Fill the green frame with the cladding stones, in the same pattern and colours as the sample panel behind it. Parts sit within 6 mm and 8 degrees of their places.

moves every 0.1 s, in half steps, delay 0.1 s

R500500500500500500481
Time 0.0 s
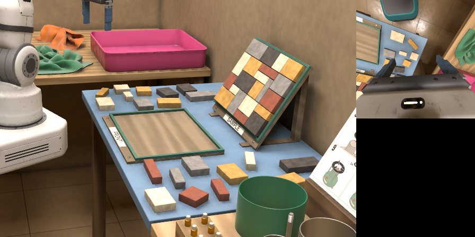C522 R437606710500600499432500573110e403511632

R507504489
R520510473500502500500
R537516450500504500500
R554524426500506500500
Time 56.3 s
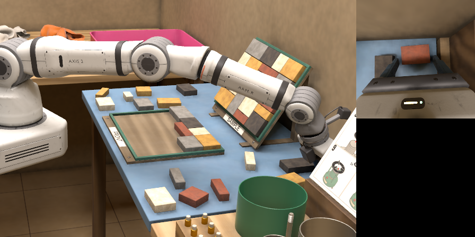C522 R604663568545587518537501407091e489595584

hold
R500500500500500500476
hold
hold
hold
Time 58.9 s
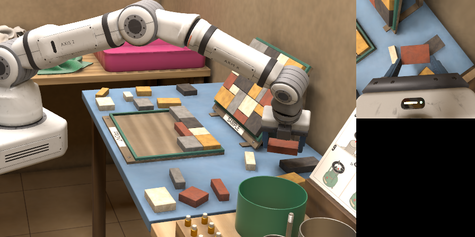C522 R572649580509587549598500481076e482572582

R457500516500460500500
R457498516500462500500
R455498517500462500500
R455498517501460502500
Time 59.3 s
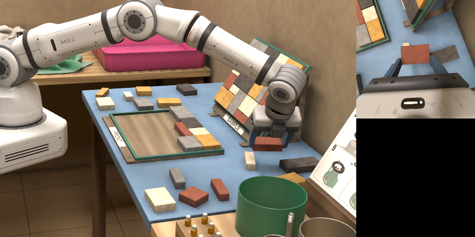C522 R561648584493587549599500513076e481568584

R455498517501460502500
R457498516501460502500
R455498517500460500500
R455498517500460500500
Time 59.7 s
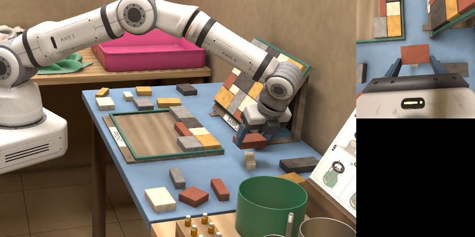C522 R553648587481587546593501537076e481566586

R457498516500460500500
R457496516500460500500
R454498515501460502500
R455498517501460502500
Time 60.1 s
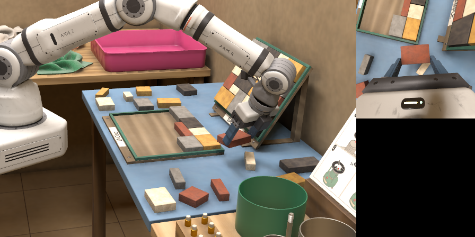C522 R544648590469587539578500563076e479561590

R457498516500462500500
R457498516500462500500
R455496517500460500500
R457498516501460502500
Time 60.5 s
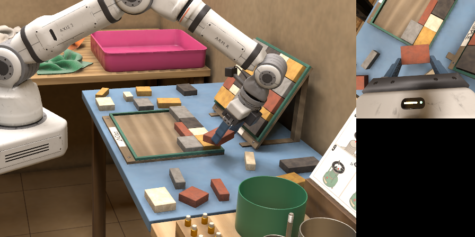C522 R535648593459587529557500582076e477556595

R457498516500460500500
R457498516500460500500
R455498517500460500500
R455500517501460502500
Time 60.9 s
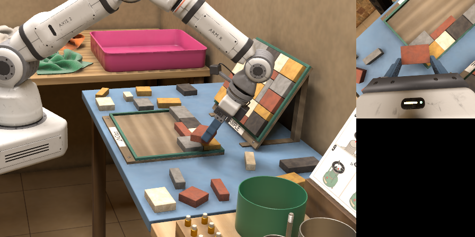C522 R525648597453587516531500595076e474550600

R457502516499462503500
R458502518500462500500
R457504516500460500500
R455506517500460500500
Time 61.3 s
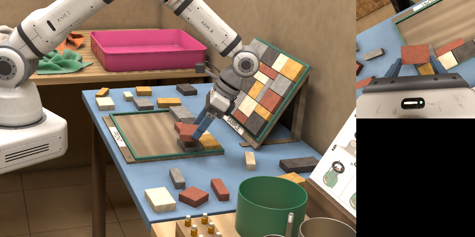C522 R516649600450587502503500600076e470544606

R457508516500460500500
R463510514500466500500
R470510511500474500500
R481506507500484500500
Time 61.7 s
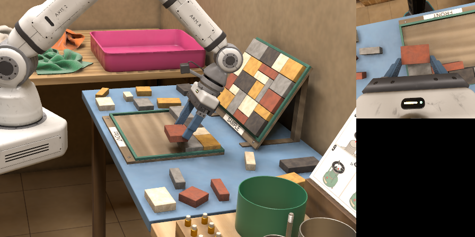C522 R507651603452587488475500597076e465539612

hold
R498500501
R502500499499500503500
hold
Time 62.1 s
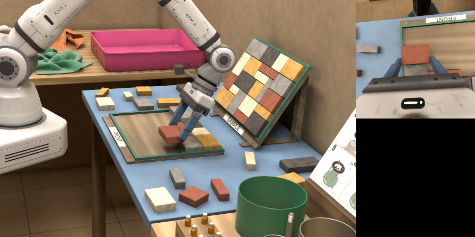C522 R505652604453587485468500595076e464538613

R500498500
hold
R500506500
R500520500
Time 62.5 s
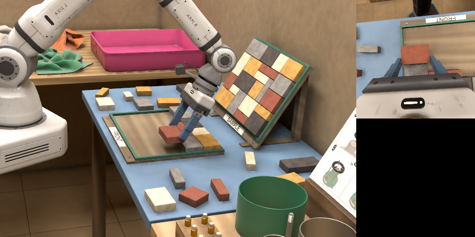C522 R505652604452587484468500595076e465538614

R499530498
R497532499
R500526500
R502518499
